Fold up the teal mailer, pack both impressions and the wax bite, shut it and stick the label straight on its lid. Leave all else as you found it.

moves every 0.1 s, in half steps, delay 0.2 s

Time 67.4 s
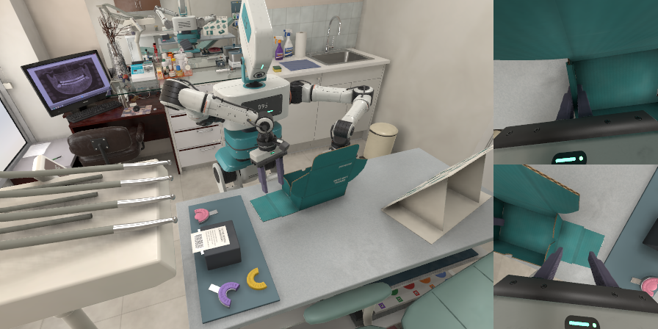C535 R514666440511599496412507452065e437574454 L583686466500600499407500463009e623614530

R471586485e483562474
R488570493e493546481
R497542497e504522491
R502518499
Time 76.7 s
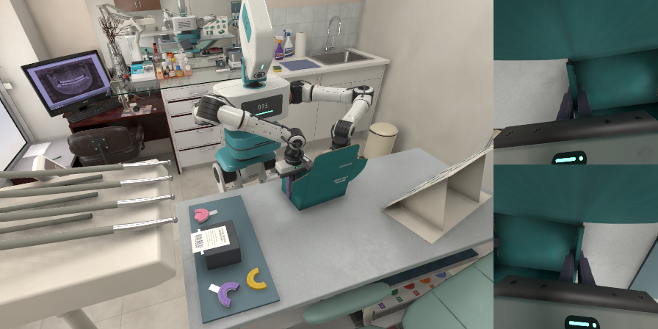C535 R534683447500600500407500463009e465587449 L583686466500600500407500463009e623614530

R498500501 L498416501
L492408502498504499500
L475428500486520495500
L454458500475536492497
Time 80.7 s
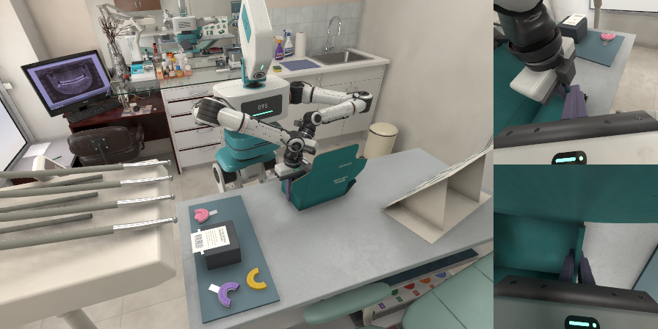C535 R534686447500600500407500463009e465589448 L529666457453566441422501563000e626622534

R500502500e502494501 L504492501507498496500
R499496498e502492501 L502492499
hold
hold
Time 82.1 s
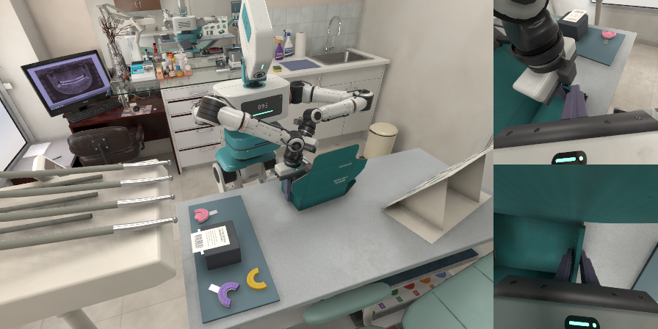C535 R534686447500600500407500463019e465587448 L531664457455570444422500562000e625619533

L589486540538472511540
R500504500 L593488529548466516540
L594484520549464520540
L592478511545464523540
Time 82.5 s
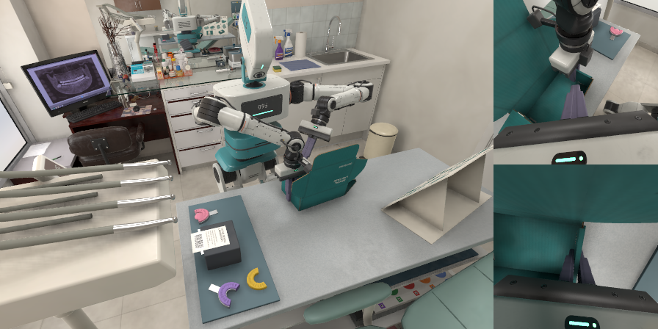C535 R534686447500600500407500463009e466588448 L549658466459577451414485548000e631615549

L590474505544464524540e503490520
L589474501542464526540e501490512
L589480501541464530531e501494512
L588498506538464533500e503506518
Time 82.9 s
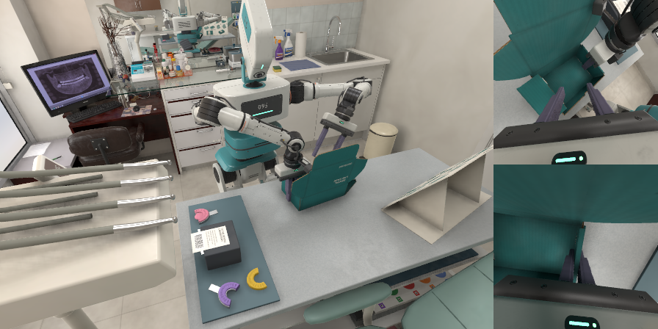C535 R534686447500600500407500463009e466588448 L567653468457583465410461519057e632613556

L587520508533466533500e504516522
L582542513523474525500e504524524
L570558513514484515500
L518572499508492506500
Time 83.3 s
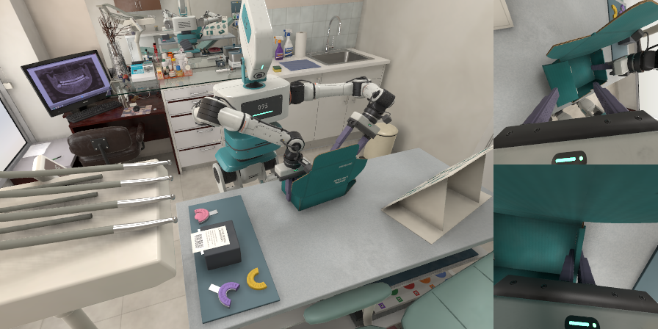C535 R534686447500600500407500463009e466588448 L588654470443578476424438479088e632614559

L465576484502496501492
L451552480
L463522485499500498460
L472506489499500498460
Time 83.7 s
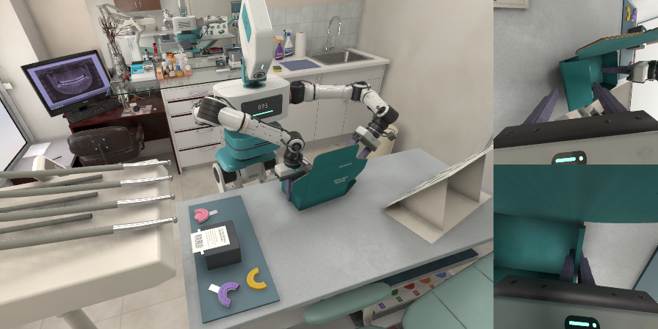C535 R534686447500600500407500463009e466588448 L590667470440576477429435472088e633619560

L477504490499500498460
L479502491501500498473
L481504493502500493500
L484506494506500482500
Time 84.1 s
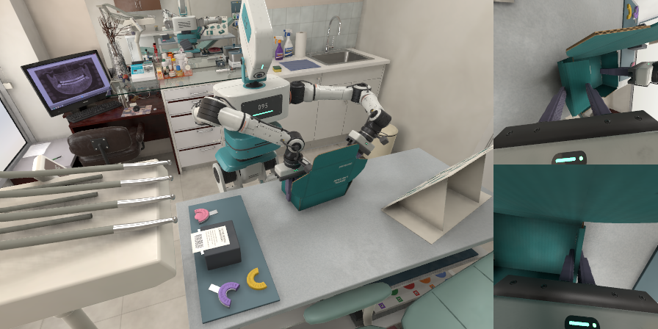C535 R534686447500600500407500463009e466588448 L583670467441577477428436472048e632620557

L486508495512500474500
L490510494516500465500
L493514496516502460500e482458439
L495516497514500461500e477460438
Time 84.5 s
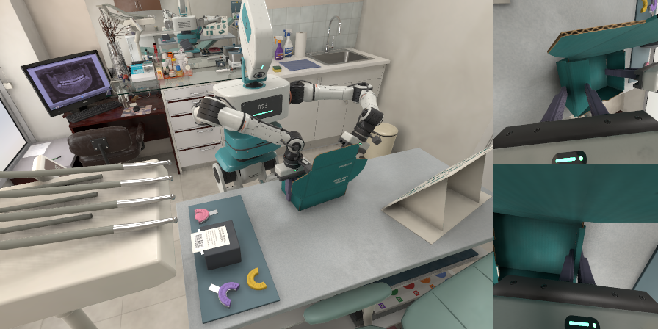C535 R534686447500600500407500463009e466588448 L580671466453587482420450468045e631618552

L499518498514500461500
L500524500515500463500
L500528500514500465496
L504530501511500470500
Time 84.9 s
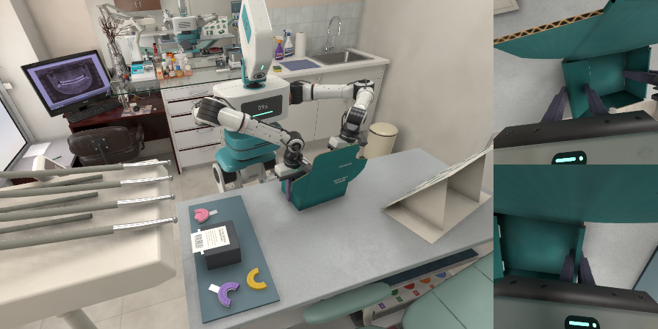C535 R534686447500600500407500463009e465588448 L579675465482598493409480464045e627610539

L507532502510500475490
L511532503509500479491
L511526503508500483483
L512514505506500490500
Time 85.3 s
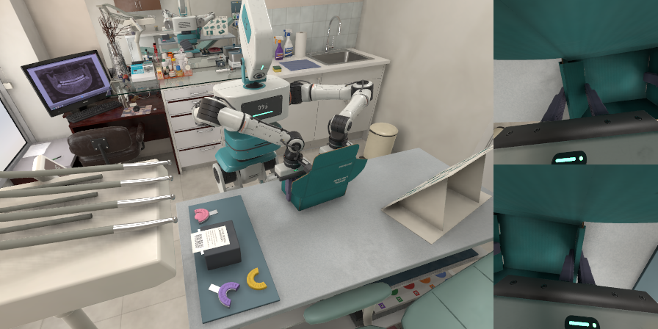C535 R534686447500600500407500463009e466588448 L580680466502600500407502463045e621607528

L509504504501500498475
L507498502
L502498501497502505492
L502498501496500507500
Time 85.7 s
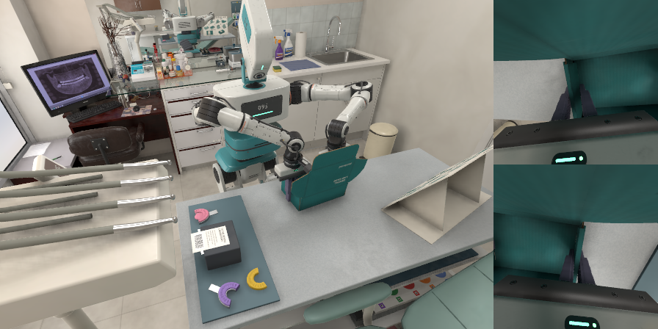C535 R534686447500600500407500463009e465588448 L583684467509599504408510463020e619607525

L502500501496500509493
L502500499496500509494
L502502501498500507495
hold
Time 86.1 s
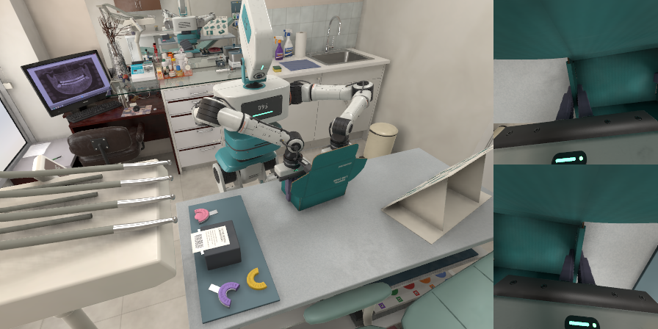C535 R534686447501600500407501463009e465588448 L583683467502600501407502463009e622608528

hold
hold
L500498500501500502500
hold
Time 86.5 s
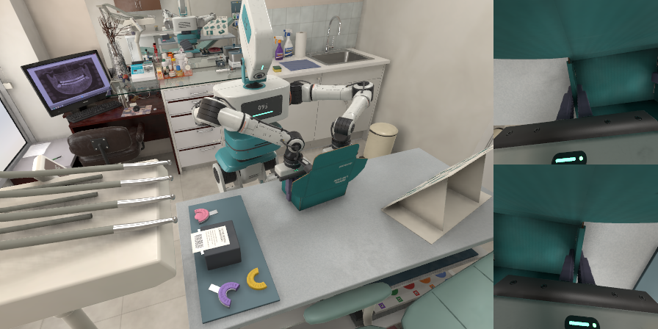C535 R534686447501600500407501463008e465588448 L583683467501600500407501463009e623609530

hold
R498498499501500502519 L500500500501500502509
R498492499
hold
R500490500
R500466500
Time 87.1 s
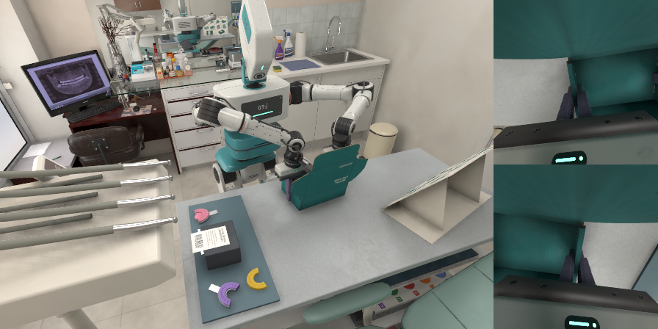C535 R534686447500600500407500463012e466588448 L583683467500600500407500463009e623609530

R500436500e488466509 L500500500
R502414501e486456516
R505408505498498499500
R517430518488482495500
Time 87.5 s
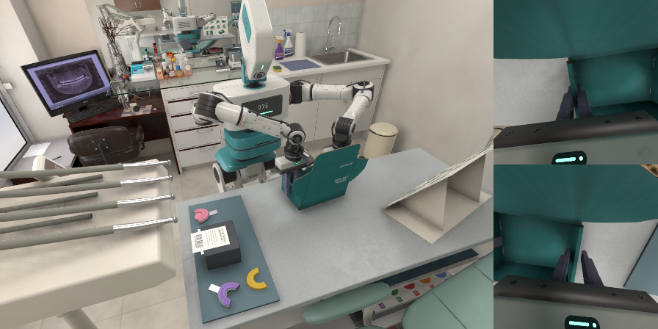C535 R534676447500600500407500463028e464584450 L583683467499600500407499463009e623609530

R533458533476464488497
R542480543471454483496
R547490545470452479500e505466526
R550496547473452476500e502472522
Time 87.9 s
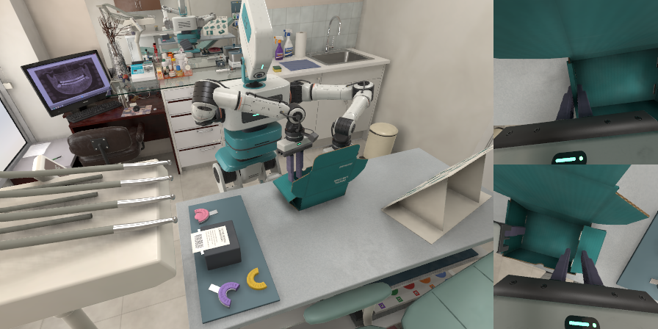C535 R539663452508599488415500447027e462576454 L583683467500600500407500463009e623609530

R550496549476454473497
R550494549478454471500
R554492548479452468497
R560492546483452467500
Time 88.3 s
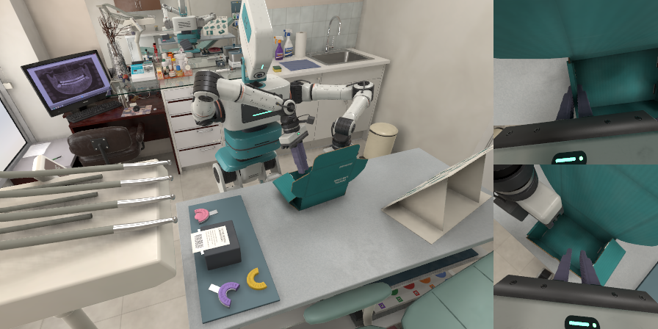C535 R550662462532591475439500421021e463570459 L583683467500600500407500463009e623609530

R565490541487452466497
R569490535491456467500e502530477
R574494528495462472497
R578514521495478483500
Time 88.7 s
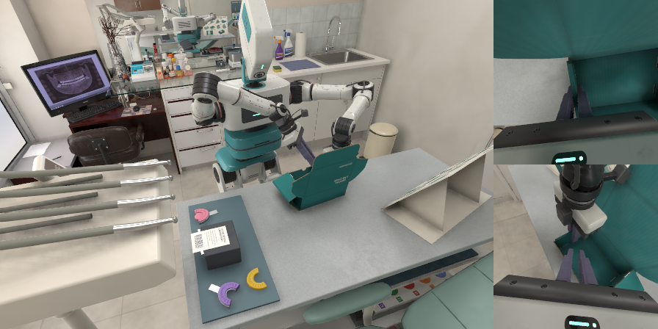C535 R562660471558579480467500406015e462571458 L583683467500600500407500463009e623609530

R574534515498492492497
R548538508 L500504500
R515530502500500500497 L500506500
R499528498e509518494 L500508500
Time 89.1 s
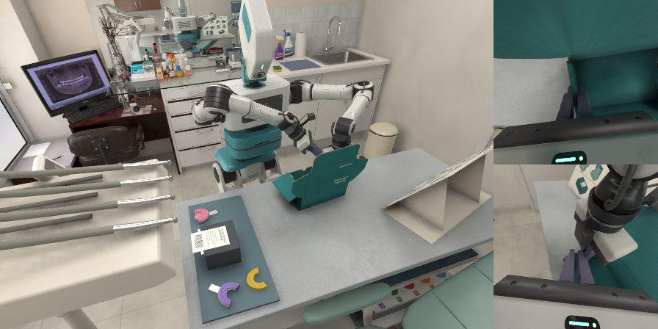C535 R579664477571570490485500401007e471580454 L583683467500600500407500463009e623609530

R497532497e509520494 L500510500
R497536497e509520494 L498514501
R497540497e512518497 L498518501
L498518501501500502509
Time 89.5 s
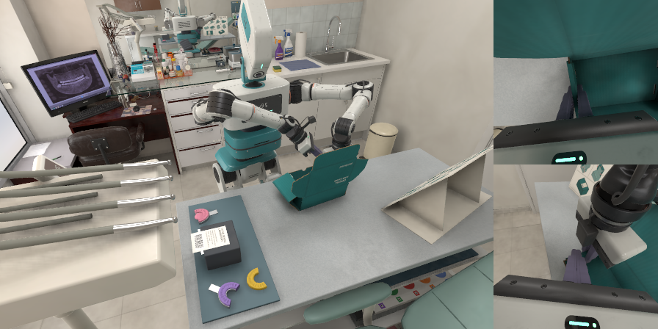C535 R580666477573568489486500401000e473584453 L583684467500600500407500463010e623609530

L500518500
hold
hold
hold
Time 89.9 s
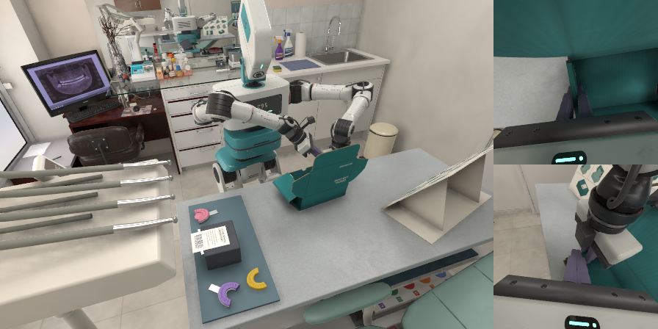C535 R580666477573567489486500401000e473585452 L583685467500600499407500463010e623610530

hold
L499506498
hold
hold
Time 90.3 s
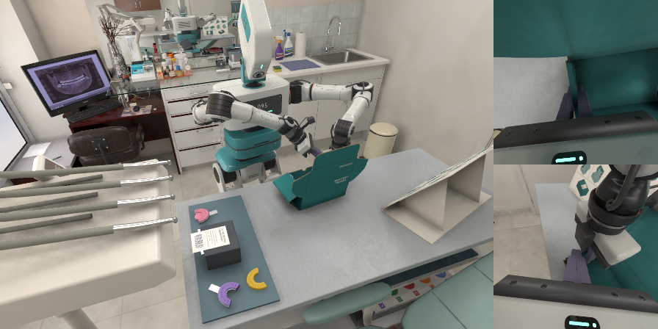C535 R580666477574567489486500401000e473585452 L583686467500600500407500463010e623610530

hold
hold
hold
hold
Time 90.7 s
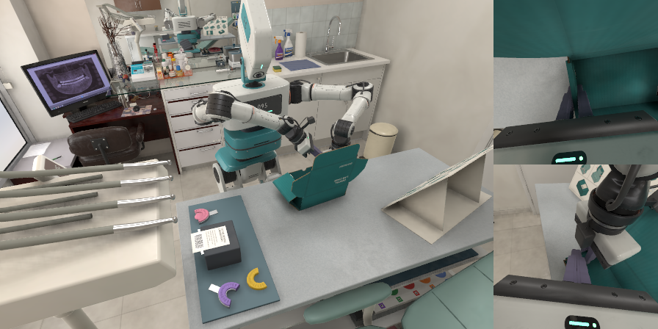C535 R580666477573567489486500401000e473585452 L583686467500600500407500463010e623610530

hold
hold
hold
hold
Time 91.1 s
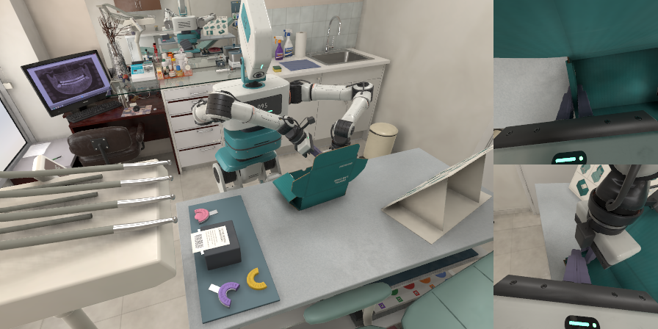C535 R580666477573567489486500401000e473585452 L583686467500600500407500463010e623610530

hold
hold
hold
hold
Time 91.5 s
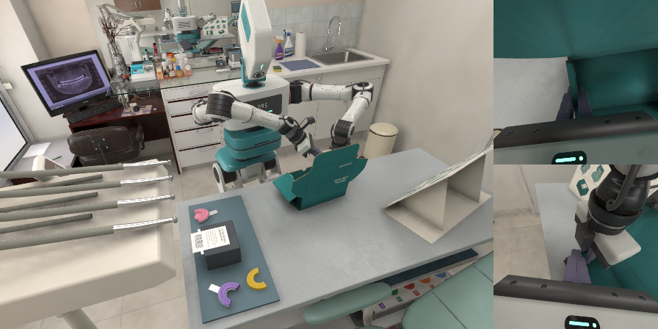C535 R580666477573567489486500401000e473585452 L583686467500600500407500463010e623610530

hold
hold
hold
R500508494
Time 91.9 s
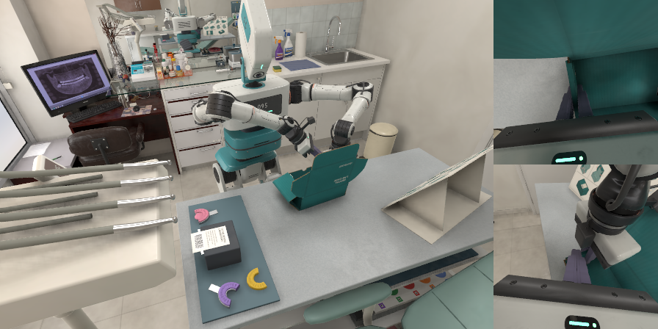C535 R580666477573567489486500401000e473585452 L583686467500600500407500463010e623610530

R497484490502504508500
R471472485500508506500 L499504498500500500500
R440476485499516504520e457468501 L500502500
R434494478501534504500e473482501
